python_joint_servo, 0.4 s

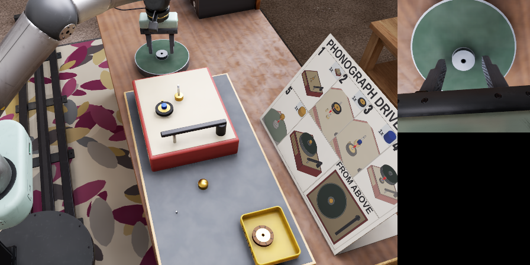R joints -9 47 35 72 -27 69 -30, 588 305 853, 0 0 -100, -97 26 0, 56. Torso joints 387. Base. Camera 433 -662 1628, 17 61 -78, 96 -28 0
arm.servo_j([-0.164, 0.822, 0.616, 1.257, -0.472, 1.209, -0.518])
arm.gripper.move(0.056)
torso.move(0.387)
base.move(0.000, 0.000, 0.000)

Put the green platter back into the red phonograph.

arm.servo_j([-0.165, 0.835, 0.607, 1.274, -0.478, 1.179, -0.512])
